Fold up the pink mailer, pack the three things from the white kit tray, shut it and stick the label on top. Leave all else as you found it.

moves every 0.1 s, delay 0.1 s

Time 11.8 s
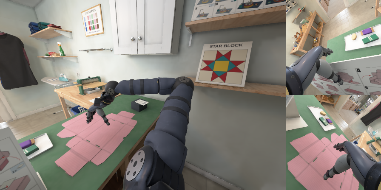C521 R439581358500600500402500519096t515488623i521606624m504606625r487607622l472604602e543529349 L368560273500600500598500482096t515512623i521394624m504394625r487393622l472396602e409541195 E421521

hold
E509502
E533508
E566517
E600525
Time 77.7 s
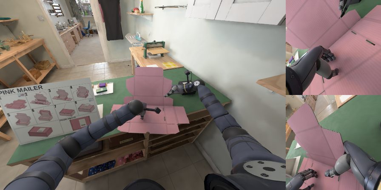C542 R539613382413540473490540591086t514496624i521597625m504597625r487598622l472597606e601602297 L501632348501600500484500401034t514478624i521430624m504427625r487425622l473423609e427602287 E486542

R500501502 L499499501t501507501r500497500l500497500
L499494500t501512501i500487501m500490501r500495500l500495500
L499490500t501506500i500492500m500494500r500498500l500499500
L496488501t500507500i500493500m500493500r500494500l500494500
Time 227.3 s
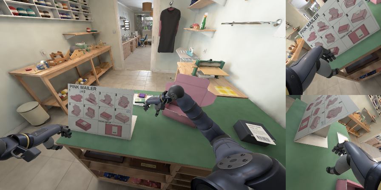C536 R514610356495600504419494559060t515510625i521585626m504584625r488585621l473587609e591608305 L409608308502599513486513402033t515477625i521429625m504429625r487429621l473426609e371585208 E474536

hold
hold
hold
hold
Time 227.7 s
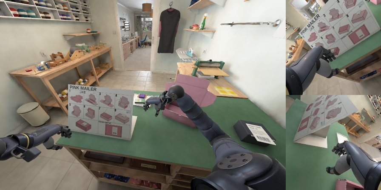C536 R513609357495600504419493559060t515510625i521585626m504584625r488585621l473587609e591608307 L409607308502599514486514402033t515477625i521429625m504429625r487429621l473426609e370585209 E474536

hold
hold
R500498499 L500498499
R500492500e500492500 L500492500e500492500
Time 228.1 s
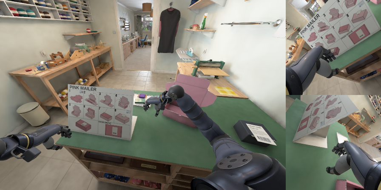C536 R513609356495600504419493559060t515510625i521585626m504584625r488585621l473587609e591608306 L409607308502599514486514402033t515477625i521429625m504429625r487429621l473426609e371585208 E474536

R500483501e500483500 L500483501e500483500
R500476500e500477501 L500476500e500477501
R500475499e500477502 L500475499e500478501
R500477499e500478501 L500477499e500479501
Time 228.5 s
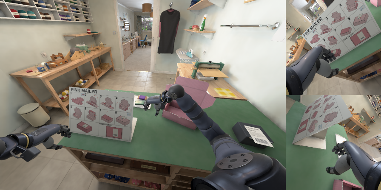C536 R513609356495600504419493559060t515510625i521585626m504584625r488585621l473587609e591608306 L409607308502599514486514402033t515477625i521429625m504429625r487429621l473426609e370585209 E474536

R500482500e500481498 L500482500e500480499
R500490500e501487497 L500490501e501486499
hold
hold
